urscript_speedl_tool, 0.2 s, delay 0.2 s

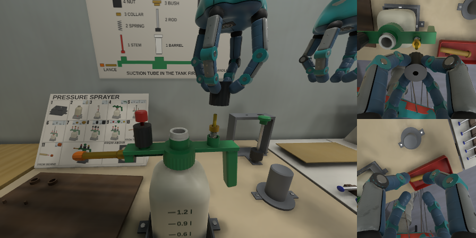R 288 -8 249, 0 100 -1, 32 -1 -95, 29, tips 0 -21 123, 21 0 123, 0 21 123, -21 0 123. L 64 6 193, -1 100 0, 65 1 76, 24, tips 0 18 123, 19 0 123, 0 -19 122, -18 0 122. Base. Head 22 17. Camera 321, 0 30 95, 100 0 0

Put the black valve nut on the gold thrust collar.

speedl(in_tool([0.000, 0.000, 0.000, 0.00, 0.00, 0.00]), a=5) # right
rq_move(196) # right
set_thumb([0.000, 0.000, 0.000]) # right
set_index([0.000, 0.000, 0.000]) # right
set_middle([0.000, 0.000, 0.000]) # right
set_ring([0.000, 0.000, 0.000]) # right
speedl(in_tool([0.017, 0.024, 0.021, 0.01, 0.00, -0.70]), a=5) # left
rq_move(236) # left
set_thumb([0.000, 0.000, 0.000]) # left
set_index([0.000, 0.000, 0.000]) # left
set_middle([0.000, 0.000, 0.000]) # left
set_ring([0.000, 0.000, 0.000]) # left
set_base([0.000, 0.000, 0.00])
set_head([0.00, 0.00])
